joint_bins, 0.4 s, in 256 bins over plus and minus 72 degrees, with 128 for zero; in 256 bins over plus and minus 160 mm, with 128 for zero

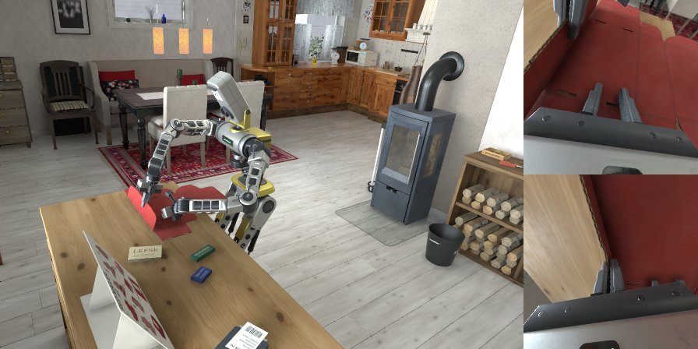R joints 102 -7 -127 56 -74 56 151, 583 35 889, 32 0 -95, -95 0 -32, 3. L joints 48 43 -59 82 -69 59 -70, 494 106 848, 6 -81 -58, -100 -7 -1, 31. Torso joints 387. Base. Camera 1054 1671 1795, -53 -75 -40, -83 55 6

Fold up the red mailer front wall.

129 129 128 132 127 127 131 0 128 130 128 132 128 128 130 72 128 128 128 128
